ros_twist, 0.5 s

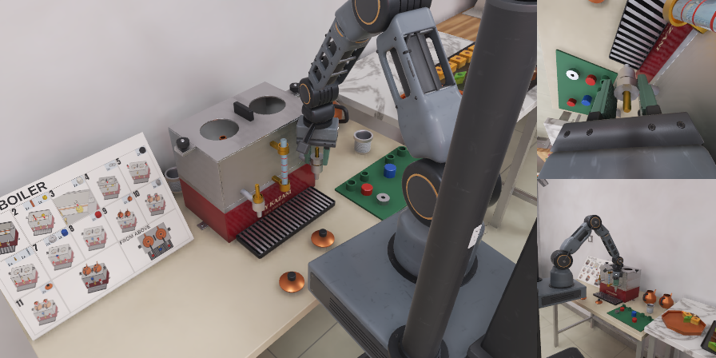R 468 -55 900, 0 0 -100, 72 69 0, 34. Base. Camera -268 540 1604, 66 -40 -63, -55 -83 -5

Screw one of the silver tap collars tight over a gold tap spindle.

twist: {linear: {x: -0.001, y: -0.001, z: -0.003}, angular: {x: 0.00, y: 0.00, z: -1.85}}
gripper: {position: 0.000}
cmd_vel: {linear: {x: 0.000, y: 0.000}, angular: {z: 0.000}}
